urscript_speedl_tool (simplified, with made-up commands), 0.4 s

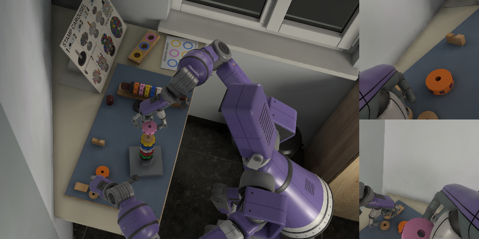R 42 1265 748, 1 94 -34, -100 0 -4, 31, tips 15 15 110, 16 78 110, 6 45 62, -10 43 56. L -105 1507 612, 7 99 12, 84 0 -54, 27, tips 16 -18 106, 16 -76 107, 6 -43 75, -10 -40 66. Base. Camera 1539, 10 84 53, 99 -12 0

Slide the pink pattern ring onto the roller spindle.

right: speedl(in_tool([-0.008, 0.000, 0.021, 0.00, 0.00, 0.00]), a=5)
right: rq_move(212)
right: set_thumb([0.000, 0.000, 0.000])
right: set_index([0.000, 0.000, 0.000])
right: set_middle([0.000, 0.000, 0.000])
right: set_ring([0.000, 0.000, 0.000])
left: speedl(in_tool([0.000, 0.000, 0.000, 0.00, 0.00, 0.00]), a=5)
left: rq_move(184)
left: set_thumb([0.000, 0.000, 0.000])
left: set_index([0.000, 0.000, 0.000])
left: set_middle([0.000, 0.000, 0.000])
left: set_ring([0.000, 0.000, 0.000])
set_base([0.000, 0.000, 0.000])
